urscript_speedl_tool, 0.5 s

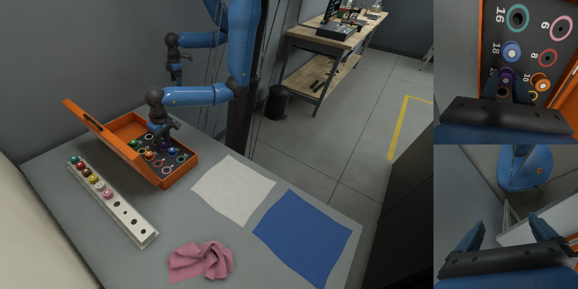R -206 569 1099, 0 100 0, 43 0 -90, 94. L -205 625 659, 0 100 0, -63 0 -77, 31. Base. Camera 701, 3 69 73, 100 -4 0

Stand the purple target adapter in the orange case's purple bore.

speedl(in_tool([0.000, 0.000, 0.000, 0.00, 0.00, 0.00]), a=5) # right
rq_move(0) # right
speedl(in_tool([0.000, 0.000, 0.007, 0.00, 0.00, 0.00]), a=5) # left
rq_move(133) # left
set_base([0.000, 0.000, 0.000])
